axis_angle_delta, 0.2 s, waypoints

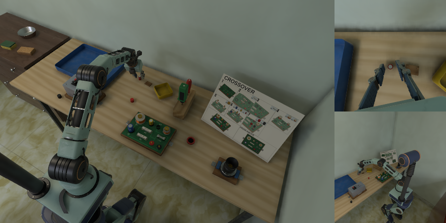R 762 177 39, 38 9 -92, 27 -96 2, 40. Base. Camera -67 -461 1010, 54 27 -80, 46 -89 1

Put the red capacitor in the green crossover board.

position: 0.0 0.1 -0.3; rotation: 0.27 -0.96 0.01 0.1
